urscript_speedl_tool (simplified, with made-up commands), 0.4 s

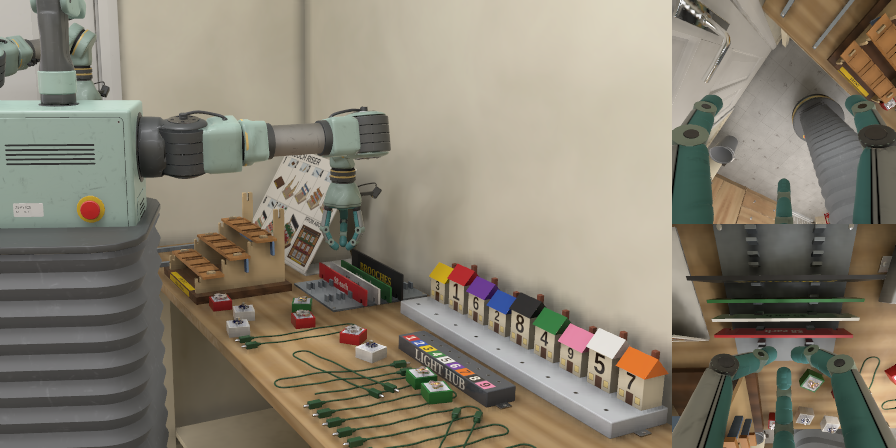R 19 547 2012, 0 100 0, -7 0 -100, 20, tips 0 -18 147, 15 9 146, -15 9 147. L -617 327 2143, 0 100 0, 100 0 9, 142, tips 0 82 147, 71 -41 147, -71 -41 147. Base. Camera 666, 0 24 97, 100 -1 0

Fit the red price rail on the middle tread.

right: speedl(in_tool([-0.001, 0.000, 0.080, 0.00, 0.00, 0.00]), a=5)
right: rq_move(219)
right: set_thumb([0.000, 0.000, 0.000])
right: set_index([0.000, 0.000, 0.000])
right: set_middle([0.000, 0.000, 0.000])
left: speedl(in_tool([0.000, 0.000, 0.000, 0.00, 0.00, 0.00]), a=5)
left: rq_move(0)
left: set_thumb([0.000, 0.000, 0.000])
left: set_index([0.000, 0.000, 0.000])
left: set_middle([0.000, 0.000, 0.000])
set_base([0.000, 0.000, 0.000])
